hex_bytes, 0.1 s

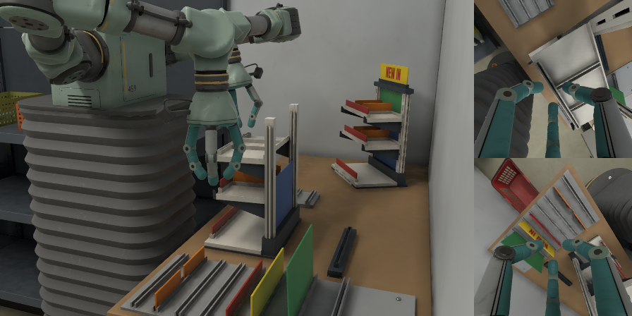R -40 251 844, 2 100 -2, 3 2 100, 36, tips 0 -26 147, 23 13 147, -23 13 147. L 9 228 1209, 18 98 -7, 93 -19 -32, 36, tips 0 26 147, 23 -13 146, -23 -13 146. Base. Camera 1260, 0 25 97, 100 0 0

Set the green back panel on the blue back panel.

7A07D98407FD7E7720BEC80080080080080080080080080093383482F800800800BE1800800800800800800800800800800800800
